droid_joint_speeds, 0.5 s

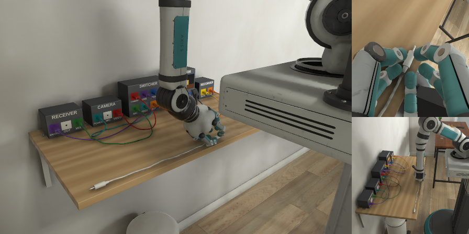R joints -28 51 128 114 -49 107, 383 -26 949, 6 -75 -66, -96 13 -23, 26, tips 0 -21 146, 20 -6 147, 12 17 147, -12 17 146, -20 -6 147. Torso joints 862. Base. Camera -161 588 1336, 71 -59 -38, -63 -77 1

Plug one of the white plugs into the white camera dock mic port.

[0.01, 0.06, -0.03, -0.03, 0.01, 0.03, 0.91, 0.000, 0.013, 0.000, -0.014, 0.004, 0.000, -0.008, -0.013, 0.000, 0.005, -0.011, 0.001, 0.016, 0.004, -0.001, 0.000, 0.000, 0.000, 0.000]
